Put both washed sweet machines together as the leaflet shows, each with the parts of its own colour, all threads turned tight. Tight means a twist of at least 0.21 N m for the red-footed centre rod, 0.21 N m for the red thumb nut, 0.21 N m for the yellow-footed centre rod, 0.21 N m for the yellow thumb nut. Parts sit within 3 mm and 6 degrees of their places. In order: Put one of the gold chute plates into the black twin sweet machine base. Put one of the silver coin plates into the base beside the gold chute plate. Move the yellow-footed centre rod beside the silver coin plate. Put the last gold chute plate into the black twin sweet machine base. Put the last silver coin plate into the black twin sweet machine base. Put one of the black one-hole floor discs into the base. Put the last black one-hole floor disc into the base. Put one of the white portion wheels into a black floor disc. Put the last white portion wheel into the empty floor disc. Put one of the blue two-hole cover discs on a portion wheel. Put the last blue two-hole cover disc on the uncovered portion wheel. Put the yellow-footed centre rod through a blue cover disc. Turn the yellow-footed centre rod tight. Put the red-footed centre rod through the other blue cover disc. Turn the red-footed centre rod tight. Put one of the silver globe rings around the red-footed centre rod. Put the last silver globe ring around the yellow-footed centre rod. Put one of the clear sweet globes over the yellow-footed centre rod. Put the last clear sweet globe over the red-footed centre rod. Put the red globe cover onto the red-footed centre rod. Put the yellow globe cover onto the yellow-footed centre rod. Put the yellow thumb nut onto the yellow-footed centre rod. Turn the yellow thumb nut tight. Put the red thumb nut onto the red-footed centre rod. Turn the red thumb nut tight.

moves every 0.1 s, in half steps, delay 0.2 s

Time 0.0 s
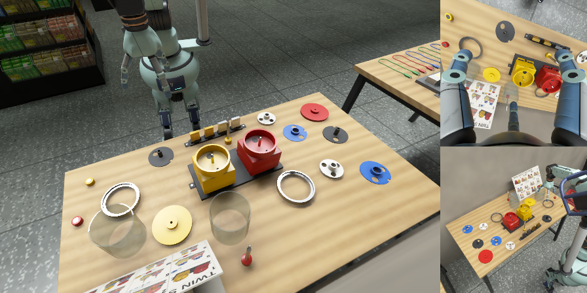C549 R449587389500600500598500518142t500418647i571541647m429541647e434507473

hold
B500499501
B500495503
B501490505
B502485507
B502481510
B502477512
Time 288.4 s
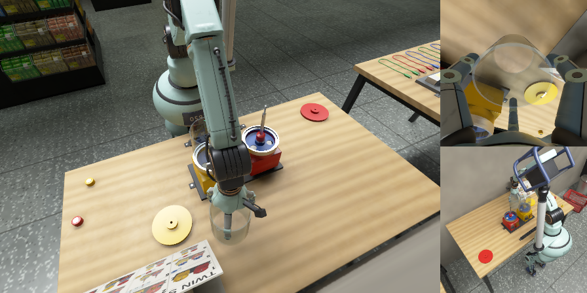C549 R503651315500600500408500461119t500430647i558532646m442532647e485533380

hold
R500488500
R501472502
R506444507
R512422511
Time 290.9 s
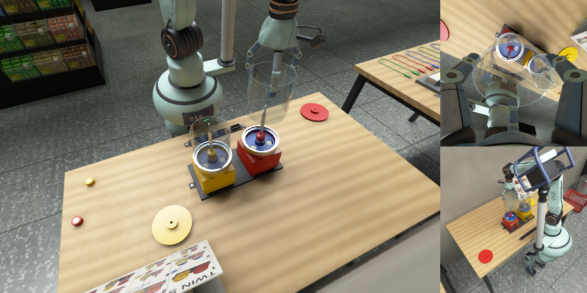C549 R533582379500600499408499461117t500431648i557532647m443532647e474494438

R499600511
R500582506
R499556502
R500532500
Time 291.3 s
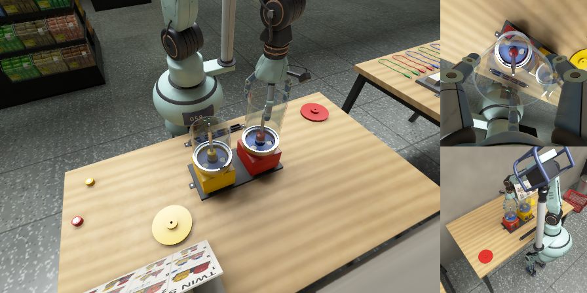C549 R533605382499600500408499461117t500431648i557532647m443532647e479496433

R500512500
R500504500
hold
hold
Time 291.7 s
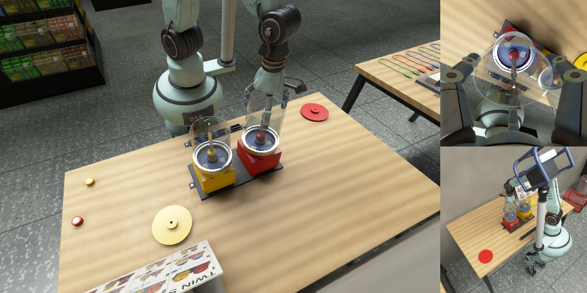C549 R533612382500600500408500461117t500431648i557532647m443532647e482497430

hold
R498504499499500498500
R496508499
R496510499
R498508501
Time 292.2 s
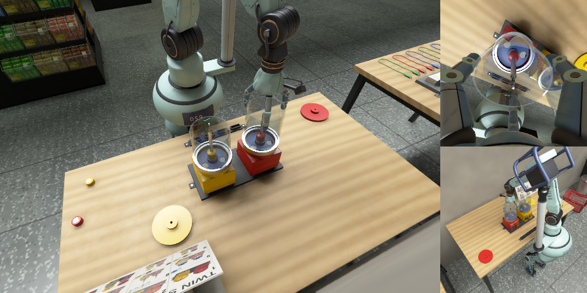C549 R533613382500600500408500461117t500431648i557532647m443532647e482497430

R500510500
R500512500
R500512500
R500508500
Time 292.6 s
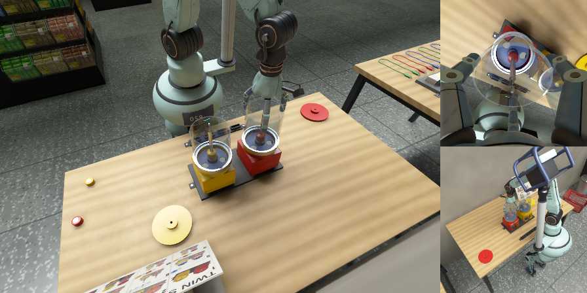C549 R533615382501600500408500461117t500431648i557532647m443532647e483498429

R500504500
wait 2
R500502500t500505501i491495501m509495501
Rt500501500i500500501m500500501
Rt500498500i502501500m498501500
Rt500496500i503502500m497502500
Rt500492500i508505500m493505500
Rt500492499m493505500
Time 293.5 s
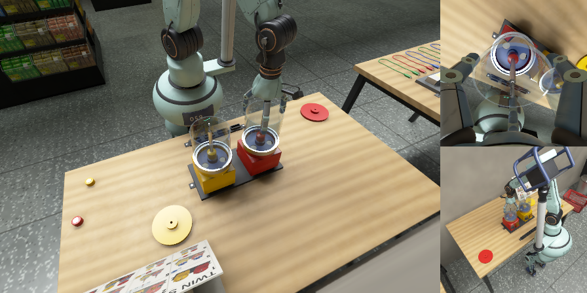C549 R533617382501600499408500461121t500429648i559533647m441533647e484498428

Rt500497499
Rt500501499
hold
hold
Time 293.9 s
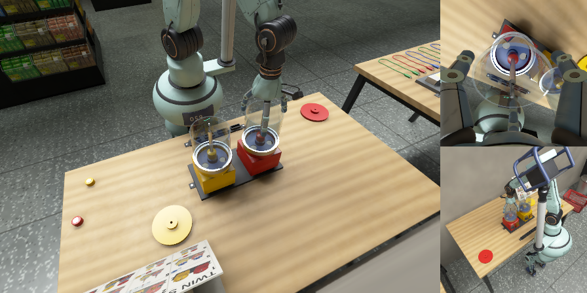C549 R533617382501600500408500461139t500421647i567538647m434538647e484498428

hold
R500488500m500500499
R500476500
R501462502i500501499
R504450505
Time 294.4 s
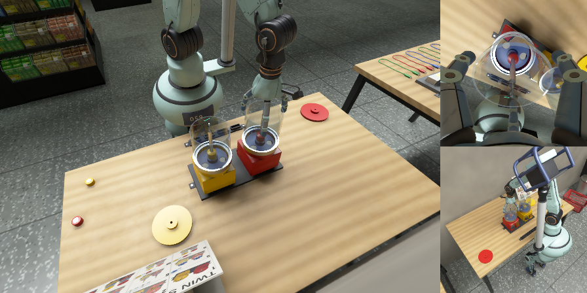C549 R533616382501600500408500461138t500423646i567538647m433538647e483498428

R522438519500496500500
R543440540500492500500t500505500i496498500m505497500
R565470560500488500500i495497500
R582506576500484500500t500510500i491495500m509495500
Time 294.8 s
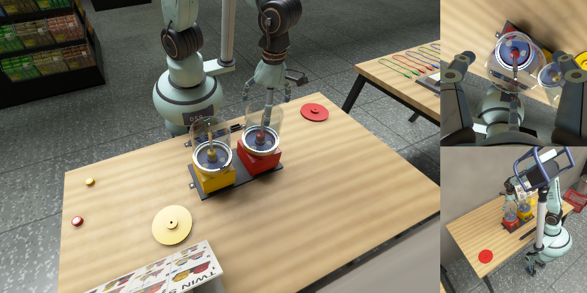C549 R534605384501600499409501459138t500423646i567539646m433538646e479496433

R587534579500484500500t500510500i490494500m505498500
R585548578500484500500t500508500i490494500m509495500
R582556576502484499500t500506500i489494500m511494500
R582562574502486499500t500505500i489494500m511494500
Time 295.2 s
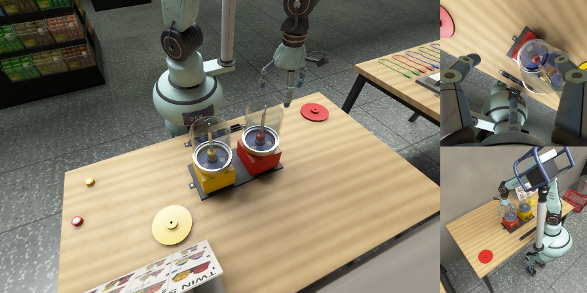C549 R551604399500600498413500450118t500433647i558533647m442533646e485497435

R581566572501486498500t500506500i489494500m511494500
R581568572501484498500t500507500i489494500m511494500
R579570571501484498500t500508500i490494500m511494500
R579572571501486498500t500508500i490494500m510494500
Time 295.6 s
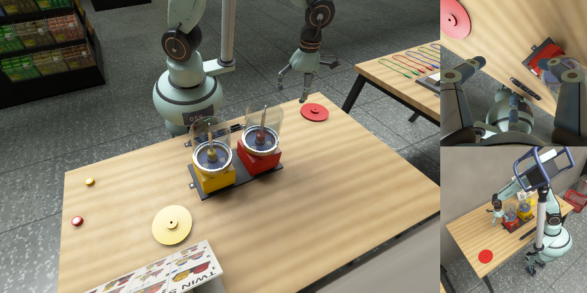C549 R569617415500600498420499440094t500441647i545526647m453527646e501503434

R576574570499486498500t500509500i491495500m510494500
R576576570500486500500t500511500i496497500m504497500
R576576570502486499500t500512500i496498500m504498500
R576576568501486498500t500511500i498499500m502499500
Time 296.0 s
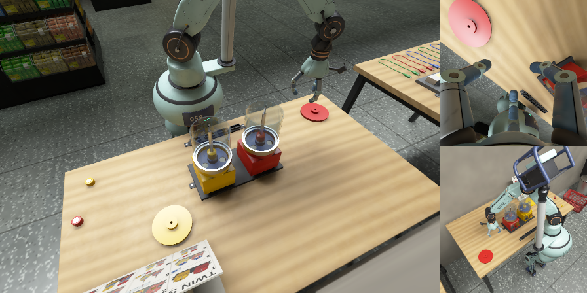C549 R584630429500600499426499433072t500449647i535520647m464521646e520513438

R575578566501486498500t500502500i494496499m506496499
R573578564501486498500t500504500i499500500m501499500
R562574555499488498500t500505499i495497499m505497499
R547566541499492498500t500503500i502501501m499501501
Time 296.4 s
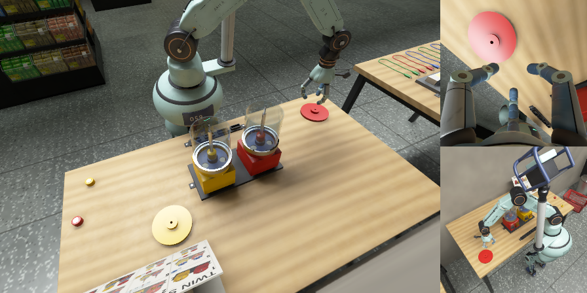C549 R602648446500600499435499424054t500463647i529517646m470517646e537529445

R527550521501496498500i502501500
R511532509501498498500
R503516503m499501500
R500508500
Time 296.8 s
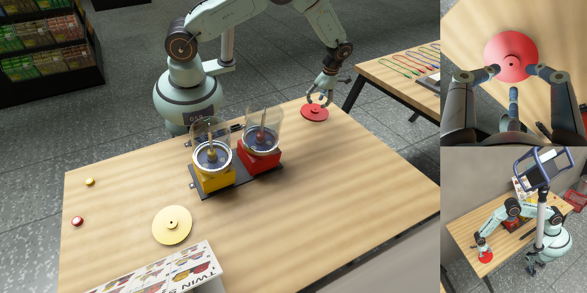C549 R613662456500600499440499420050t500466646i528516647m471516647e547543450

hold
hold
R500500500
hold
